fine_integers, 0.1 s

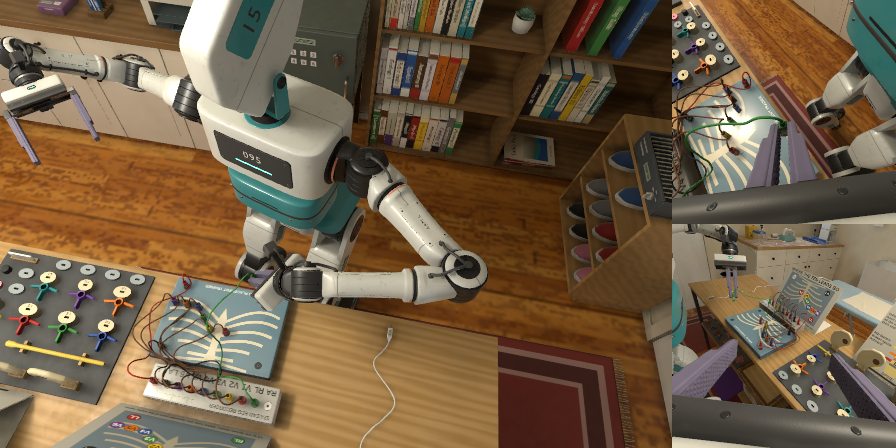R 309 -431 353, 42 79 -44, 88 -47 0, 128. L 324 97 182, -10 -63 -77, -99 17 0, 11. Base. Camera 639 459 1145, -48 -24 -84, -47 88 2
30938,-43137,35280,-19561,-11751,-12192,12800,32405,9682,18159,16429,-19452,6013,1079,0,0,0

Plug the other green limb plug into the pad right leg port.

30928,-43119,35272,-19567,-11753,-12191,12800,31326,12472,15989,15547,-19047,6428,0,7,-9,-4
